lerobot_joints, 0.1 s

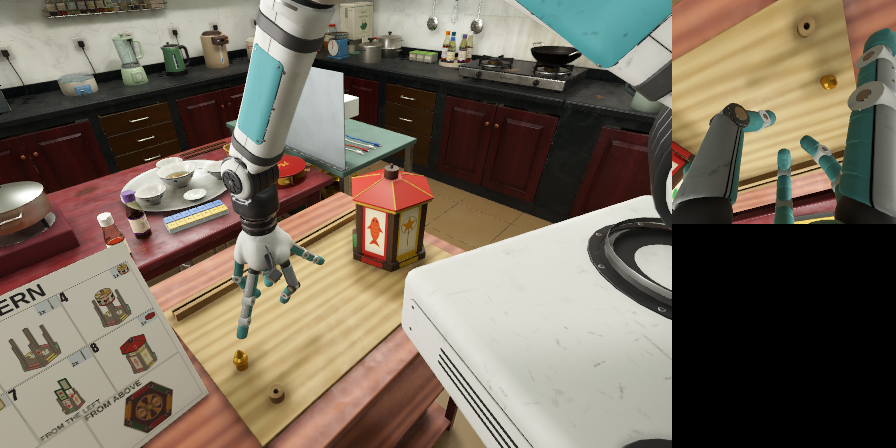R joints -35 49 103 1 29 -1, 485 296 140, -1 0 -100, 83 56 -1, 44, tips 0 -30 147, 112 -36 130, 17 24 146, -18 25 147, -111 -36 131. Torso joints 863. Base. Camera -47 360 642, 77 -29 -56, -38 -93 -3
{"j1.pos": -34.6, "j2.pos": 49.2, "j3.pos": 102.7, "j4.pos": 1.0, "j5.pos": 28.5, "j6.pos": -0.6, "grip.pos": 28, "thumb_x.pos": 0.0, "thumb_y.pos": -29.6, "thumb_z.pos": 146.8, "index_x.pos": 111.6, "index_y.pos": -36.3, "index_z.pos": 130.4, "middle_x.pos": 17.2, "middle_y.pos": 24.2, "middle_z.pos": 146.4, "ring_x.pos": -17.8, "ring_y.pos": 24.8, "ring_z.pos": 147.1, "little_x.pos": -110.9, "little_y.pos": -36.2, "little_z.pos": 131.0, "t1.pos": 863.0, "forward.pos": 0.0, "left.pos": 0.0, "turn_left.pos": 0.0}

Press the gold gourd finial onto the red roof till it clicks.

{"j1.pos": -40.9, "j2.pos": 53.5, "j3.pos": 99.2, "j4.pos": 0.6, "j5.pos": 27.1, "j6.pos": -0.4, "grip.pos": 28, "thumb_x.pos": 0.0, "thumb_y.pos": -29.6, "thumb_z.pos": 146.8, "index_x.pos": 112.9, "index_y.pos": -36.8, "index_z.pos": 129.0, "middle_x.pos": 17.1, "middle_y.pos": 24.3, "middle_z.pos": 146.3, "ring_x.pos": -17.6, "ring_y.pos": 24.7, "ring_z.pos": 147.1, "little_x.pos": -112.8, "little_y.pos": -36.9, "little_z.pos": 129.1, "t1.pos": 863.0, "forward.pos": 0.1, "left.pos": 0.0, "turn_left.pos": 0.0}
